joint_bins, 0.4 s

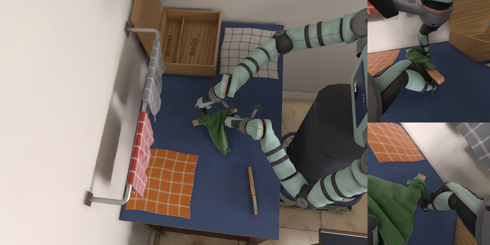R joints 65 20 -49 71 52 -82 69, 622 -21 65, -1 0 -100, 98 17 -1, 0, tips 10 38 105, 18 35 103, 5 48 109. L joints 34 20 -41 102 30 -70 101, 514 -13 45, 11 -61 -78, -98 -18 0, 0, tips 13 -32 106, 18 -42 105, 3 -38 106. Torso joints 236. Base. Camera 519 560 1364, 13 -37 -92, -99 -12 -9

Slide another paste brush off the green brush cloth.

133 121 127 115 126 133 125 0 128 128 128 128 128 128 128 128 128 135 121 122 111 125 135 122 0 128 124 126 128 130 127 128 129 127 128 128 128 128
